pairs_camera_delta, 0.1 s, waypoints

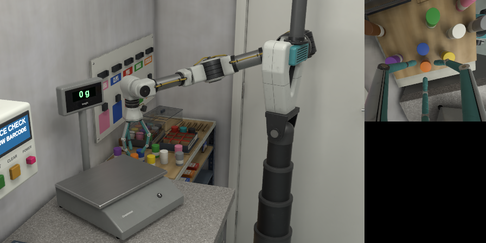R -208 126 1942, 0 94 35, 47 31 -83, 56, tips 0 -35 200, 30 17 199, -30 17 200. Base. Camera 878, 0 -94 -35

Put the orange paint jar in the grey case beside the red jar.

position x=+0 y=+16 z=+4 rotation rx=-0.1 ry=-0.2 rz=+0.5 grip=-10 thumb thumb_x=+0 thumb_y=+6 thumb_z=+0 index index_x=-4 index_y=-2 index_z=+0 middle middle_x=+4 middle_y=-3 middle_z=+0 | base forward=+0 left=+0 turn_left=+0.0
